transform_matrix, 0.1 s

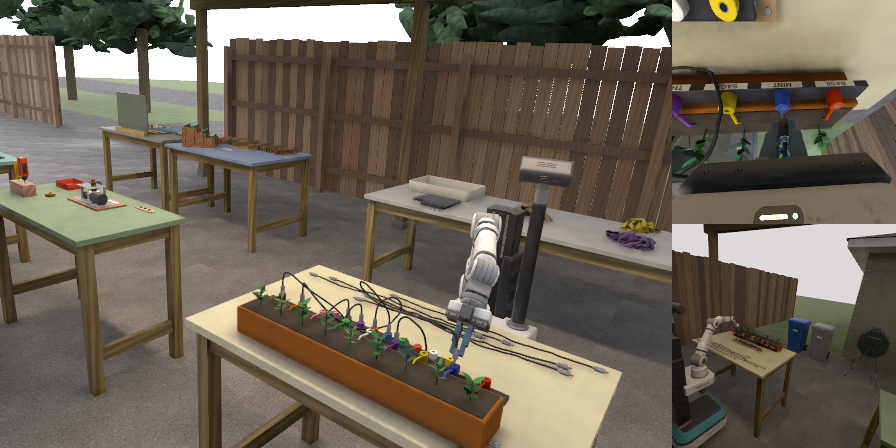R 762 266 145, 65 9 -76, -13 99 0, 12. Base. Camera 1868 740 816, -74 -61 -29, -65 76 6
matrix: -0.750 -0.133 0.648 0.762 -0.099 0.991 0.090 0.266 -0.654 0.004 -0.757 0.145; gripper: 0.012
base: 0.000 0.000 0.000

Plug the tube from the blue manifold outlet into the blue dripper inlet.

matrix: -0.751 -0.133 0.647 0.762 -0.099 0.991 0.089 0.266 -0.653 0.003 -0.757 0.138; gripper: 0.000
